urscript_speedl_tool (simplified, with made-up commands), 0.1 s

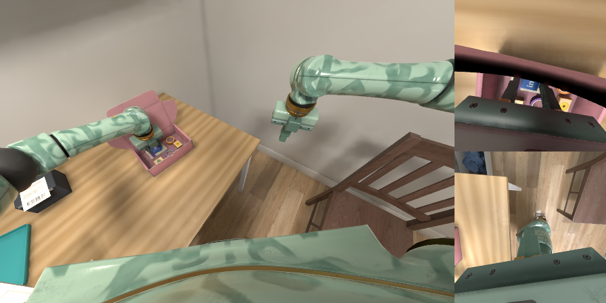R 185 393 316, 0 100 1, 96 0 -28, 0. L -331 565 394, -14 98 15, 71 0 70, 40. Base. Head -6 57. Camera 603, 0 83 55, 100 0 0

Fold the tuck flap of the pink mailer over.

right: speedl(in_tool([0.000, 0.000, 0.000, 0.00, 0.00, 0.00]), a=5)
right: rq_move(254)
left: speedl(in_tool([0.010, -0.002, -0.070, 0.00, 0.00, 0.00]), a=5)
left: rq_move(144)
set_base([0.000, 0.000, 0.00])
set_head([0.00, 0.00])
